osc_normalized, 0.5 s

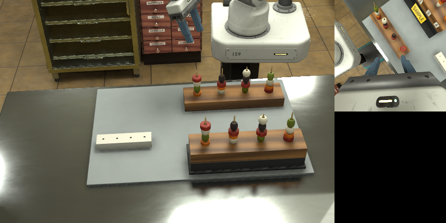R 359 -188 1123, 16 34 -93, 91 -42 0, 60. Camera 1651 -162 1930, -75 -7 -65, -6 100 -4

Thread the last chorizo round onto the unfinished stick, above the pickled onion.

done
